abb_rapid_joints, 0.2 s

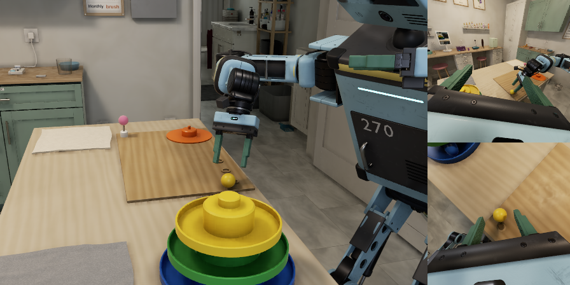R joints 109 70 -81 133 -107 68 33, 454 -242 79, 39 25 -89, 54 -84 0, 64. L joints 84 36 -20 143 -114 65 18, 413 74 369, 53 -85 -7, -84 -51 -19, 110. Torso joints 382. Base. Camera 1109 558 493, -57 -75 -33, -80 60 2
T_ROB_R: MoveAbsJ [109.4,70.3,-81.4,133.5,-106.7,68.2,32.6], vmax, fine, tool0;
T_ROB_R: g_MoveTo 63.9;
T_ROB_L: MoveAbsJ [84.4,36.4,-19.5,143.3,-113.8,64.8,17.9], vmax, fine, tool0;
T_ROB_L: g_MoveTo 110.0;
Set_torso [381.9];
Set_base [0.0,0.0,0.0];

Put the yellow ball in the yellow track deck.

T_ROB_R: MoveAbsJ [107.6,69.3,-82.3,132.5,-108.8,67.3,32.9], vmax, fine, tool0;
T_ROB_L: MoveAbsJ [84.4,36.4,-19.5,143.2,-113.8,64.8,17.9], vmax, fine, tool0;
